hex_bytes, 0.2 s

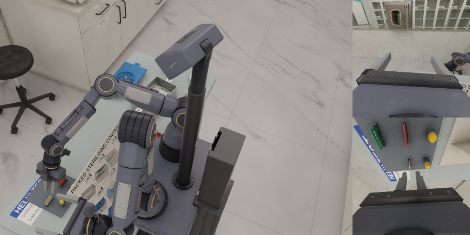R -444 1333 707, -15 92 -35, 91 0 -41, 24. L -314 1003 451, -96 7 26, 27 10 96, 110. Base. Camera 1421, 5 76 65, 100 -6 0

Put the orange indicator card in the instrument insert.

7DD7FC8667F87DF80DC948038057FE800800800000800800800
